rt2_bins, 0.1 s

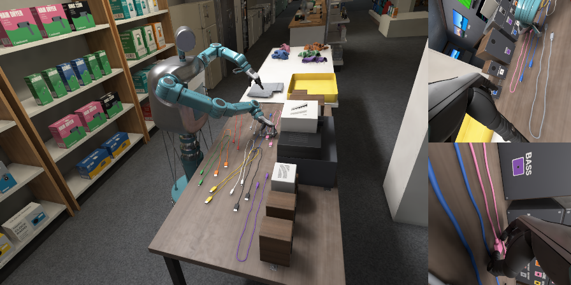R 574 -37 3, 2 -63 -78, 100 3 0, 15, tips 17 25 107, 17 68 107, 6 43 74. L 426 379 179, 13 24 -96, -89 45 0, 72, tips 15 12 123, 16 -106 124, 6 -44 74. Base. Camera 803 -1366 830, -35 78 -52, 94 33 -12

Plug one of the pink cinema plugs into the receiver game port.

0 128 128 128 128 128 128 213 128 128 128 128 128 128 128 128 128 128 128 128 128 128 128 64 128 128 128 128 128 128 128 128 128 128 128 128
